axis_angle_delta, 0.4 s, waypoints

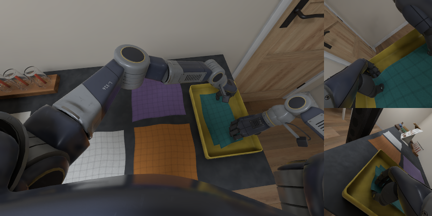R 294 -315 23, -1 -1 -100, -31 95 0, 22, tips 15 28 124, 21 66 126, 4 66 125, -13 66 122, -27 68 109. L 480 -254 23, 0 0 -100, -31 95 0, 22, tips 15 -28 124, 21 -65 125, 4 -65 126, -13 -66 122, -28 -68 109. Base. Head 6 64. Camera 95 4 651, 43 5 -90, 10 -99 0

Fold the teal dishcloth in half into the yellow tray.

right position: 0.0 -0.5 0.1; rotation: -0.37 -0.20 -0.91 0.5; gripper: 2.3; thumb: 0.0 0.0 0.0; index: 0.0 0.0 0.0; middle: 0.0 0.0 0.0; ring: 0.0 0.0 0.0; little: 0.0 0.0 0.0
left position: 0.2 -0.4 0.0; rotation: 0.45 0.31 -0.84 0.5; gripper: 2.2; thumb: 0.0 0.1 0.1; index: 0.0 0.0 0.0; middle: 0.0 0.0 0.0; ring: 0.0 0.0 0.0; little: 0.1 0.1 0.0
base: 0.0 0.0 0.0
head: 0.0 -0.1
